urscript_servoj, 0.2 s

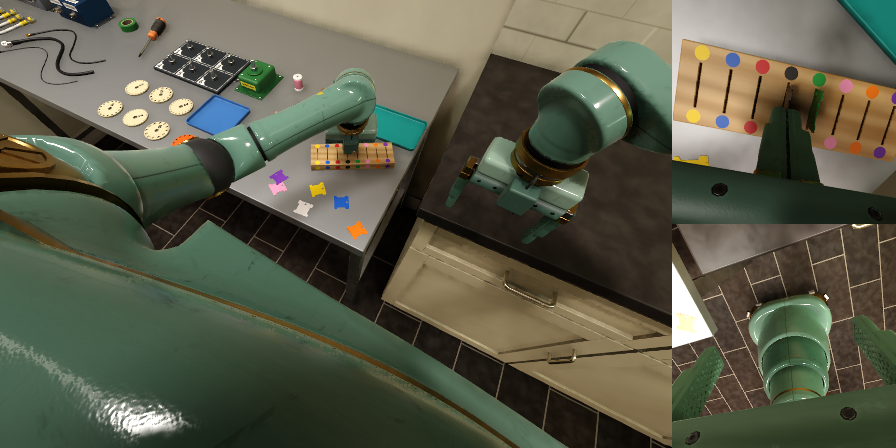R joints 101 19 -107 104 -112 89 -123, 405 -47 219, 0 0 -100, 0 -100 0, 110. L joints 39 27 -38 80 60 -106 95, 541 282 55, 24 16 -96, 56 -83 0, 0. Torso joints 437. Camera 92 35 605, 40 25 -88, 53 -85 0
servoj([1.7714, 0.3402, -1.8669, 1.8175, -1.9491, 1.5471, -2.1495]) # right
rq_move(0) # right
servoj([0.6787, 0.4639, -0.6652, 1.3901, 1.0397, -1.8588, 1.6618]) # left
rq_move(255) # left
set_torso([0.437])

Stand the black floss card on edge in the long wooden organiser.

servoj([0.6873, 0.4552, -0.6654, 1.3525, 1.0445, -1.8414, 1.6380]) # left
